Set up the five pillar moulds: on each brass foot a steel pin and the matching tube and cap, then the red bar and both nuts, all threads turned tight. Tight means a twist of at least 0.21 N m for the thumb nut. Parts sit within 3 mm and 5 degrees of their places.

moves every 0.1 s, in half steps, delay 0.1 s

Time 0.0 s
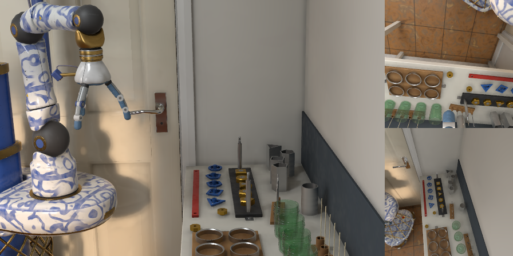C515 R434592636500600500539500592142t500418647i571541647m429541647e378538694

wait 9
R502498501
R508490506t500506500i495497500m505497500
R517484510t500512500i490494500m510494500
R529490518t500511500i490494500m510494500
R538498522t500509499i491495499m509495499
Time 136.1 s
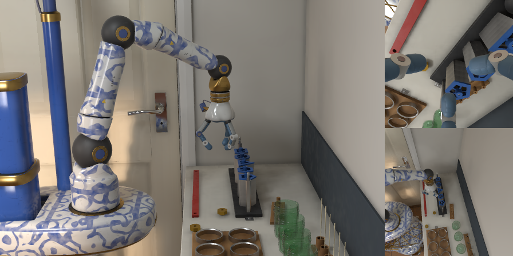C515 R515636702500600498600500509048t500467635i527516633m473515633e447542675

R467516529502504501500t500499500i500501500m499500500
R470520528t500502497i497499499m502499499
R471524526500502500500t500508496i490495496m509495496
R473526525500504500500t500501498i501500500m499501500
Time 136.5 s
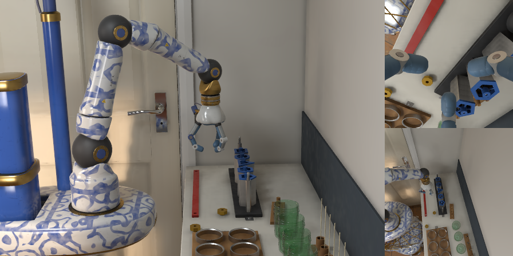C515 R508640709500600499600500507043t500469635i525515632m475514632e444541675

R474528523t500499499m496502502
R478534521502502501500t500498499
R480536520502502501500
R481538518500504500500
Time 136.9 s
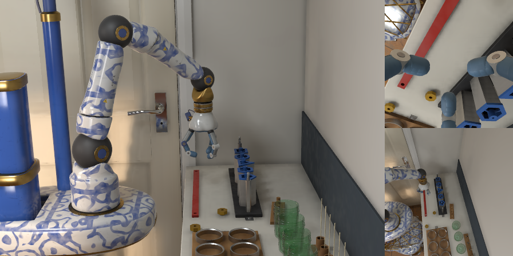C515 R503647714500600499600500505045t500469633i526515632m474515633e444542677

R483540514e505506522
R486542511500502500500
R489544510
R492544507503502499500
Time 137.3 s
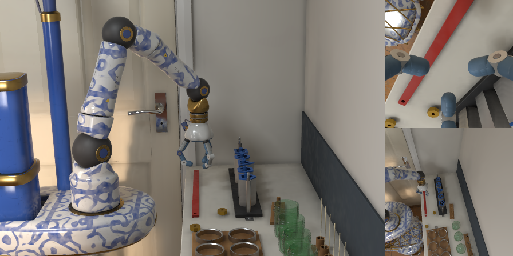C515 R499656717500600499600500503045t500469633i527515632m473515633e446543682

R493540506503504499500
R495538502
R497534503
R499530502
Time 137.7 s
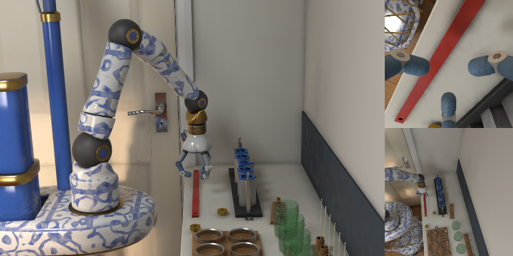C515 R498666718500600499600500501045t500469633i527515632m473515633e450545686

R499526502
R500522500500502500500
R500520500
R500518500
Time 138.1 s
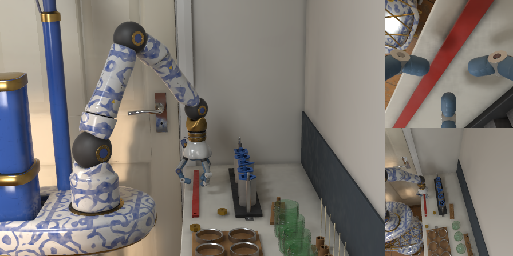C515 R498671718500600499600500500045t500469633i527515632m473515633e453547689

R500514500
R498512499
R498508499
R500502500
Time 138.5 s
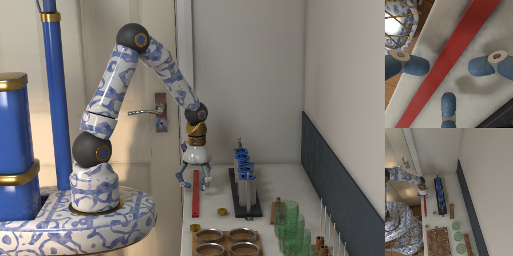C515 R498675718500600499600500500045t500469633i527515632m473515633e455549690

hold
hold
R500514500
R500526500t500501500i498499501m503499500
R500520500t500503500i496498501m505498500
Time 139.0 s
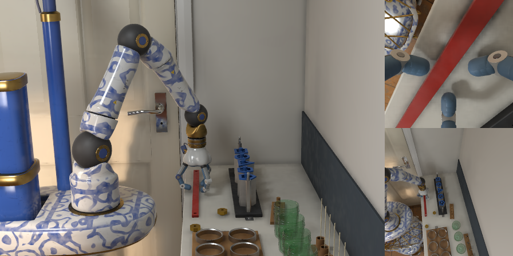C515 R498677718500600499600500500045t500469633i527515632m473515633e455549691

R500508500i496498500m505497500
Rt500506500i495497500m505497500
Rt500505500i495497500m505497500
Rt500504500m505497500
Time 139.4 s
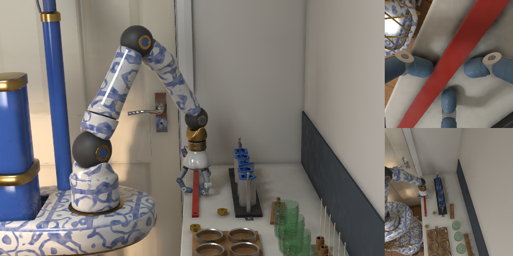C515 R498679718500600499600500500034t500474633i522513633m479512633e457551692

Rt500498500i495497500m505497500
Ri495497500m505497500
Ri495497500m500500499
Ri495497500
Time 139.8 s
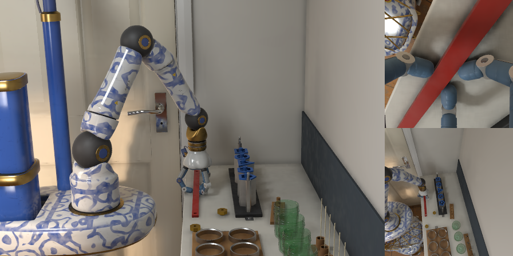C515 R498679718500600499600500500026t500473633i516509633m485509633e457551692

Ri495497500m498501500
Ri495497500
Ri495497500
Ri495497499
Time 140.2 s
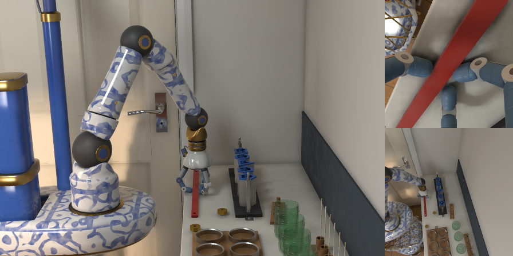C515 R498679718500600499600500500024t500473633i511507633m483510633e457551692

Ri495497499
Ri495496500
Rt500495501
Rt500500499i495496495m506497496
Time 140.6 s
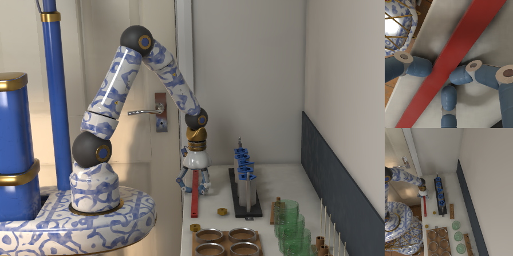C515 R498679718500600499600500500022t500472633i507505634m483510633e457551692

Rt500506497i490493490m512493492
Rt500511495i487492486m515491489
Ri490492489m511494492
Rt500510494i490492490m510495494
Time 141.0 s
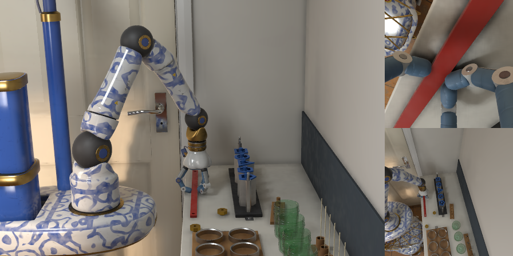C515 R498679718500600499600500500013t500472632i502504630m490506628e457551692

hold
hold
R500480500i490491490m509494493
R500458500
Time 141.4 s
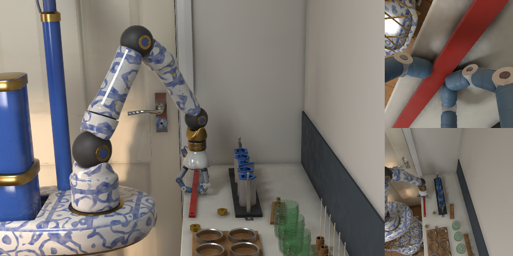C515 R498678718500600499600500500013t500472631i502504630m490506629e457551692

R500434500
R504418500
R511410500
R516408498
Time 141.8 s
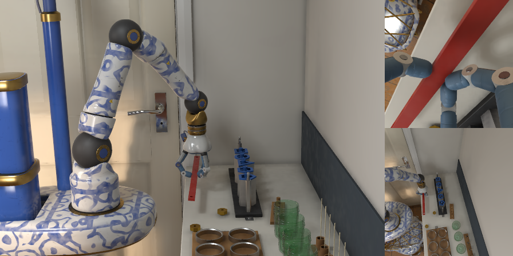C515 R498663718500600500600500500013t500472631i501504630m490505629e450545686

R524410500500498500500
R535414500
R547422499
R560430499
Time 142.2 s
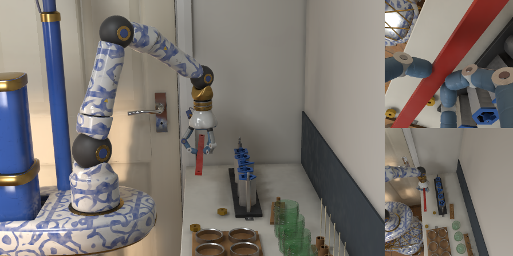C515 R505643718500600500600500501013t500472631i501504630m490505629e444542680

R573444498
R581460499500498500500
R589476498
R590492499
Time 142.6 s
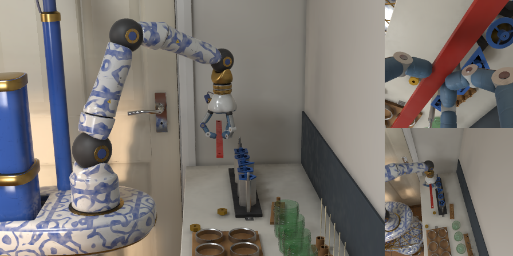C515 R521632718500600500600500502013t500472631i501504630m490505629e451545682

R580520499
R564542498
R536546499
R513542501
